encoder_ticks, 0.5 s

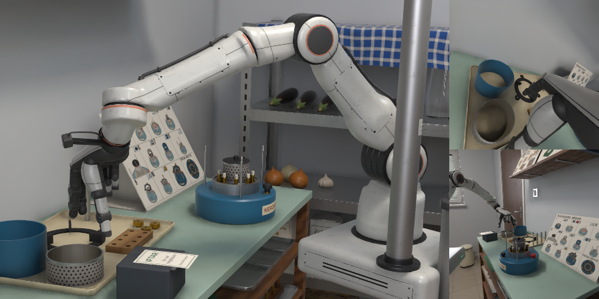R joints -65 34 80 -63 77 75, 457 550 126, 1 -2 -100, 97 -23 1, 135, tips 22 -13 176, 33 140 180, 9 147 178, -14 57 94, -31 56 84. Torso joints 457. Base. Camera -789 1433 607, 68 -70 -21, -72 -70 2
1305,2434,2961,1327,2920,2897,135,22,-13,176,33,140,180,9,147,178,-14,57,94,-31,56,84,457,0,0,2048

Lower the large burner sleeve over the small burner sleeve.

1279,2530,2864,1325,2932,2914,135,22,-13,176,33,146,177,9,146,178,-15,57,93,-30,55,84,457,0,0,2048
